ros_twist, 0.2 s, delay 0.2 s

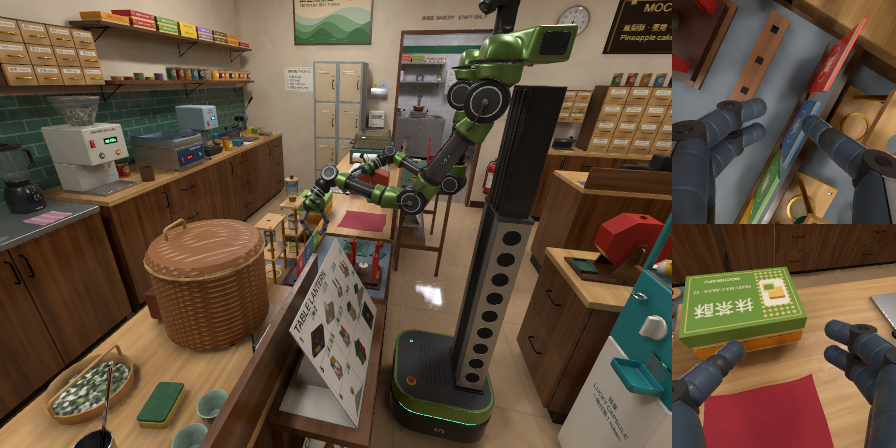R 572 -337 1139, 82 -24 -53, -20 -97 14, 65, tips 0 -42 145, 12 41 146, -12 41 146. L 624 181 1050, -10 32 -94, 92 38 3, 29, tips 0 23 145, 12 -23 146, -12 -22 147. Base. Camera 298 1261 1611, 20 -88 -42, -97 -22 1

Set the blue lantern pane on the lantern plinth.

right_twist: {linear: {x: 0.000, y: 0.000, z: 0.000}, angular: {x: 0.00, y: 0.00, z: 0.00}}
right_gripper: {position: 0.066}
right_thumb: {thumb_x: 0.000, thumb_y: 0.000, thumb_z: 0.000}
right_index: {index_x: 0.000, index_y: 0.000, index_z: 0.000}
right_middle: {middle_x: 0.000, middle_y: 0.000, middle_z: 0.000}
left_twist: {linear: {x: 0.000, y: -0.002, z: -0.005}, angular: {x: -0.03, y: -0.02, z: 0.01}}
left_gripper: {position: 0.029}
left_thumb: {thumb_x: 0.000, thumb_y: 0.000, thumb_z: 0.000}
left_index: {index_x: 0.000, index_y: 0.000, index_z: 0.000}
left_middle: {middle_x: 0.000, middle_y: 0.000, middle_z: 0.000}
cmd_vel: {linear: {x: 0.000, y: 0.000}, angular: {z: 0.00}}
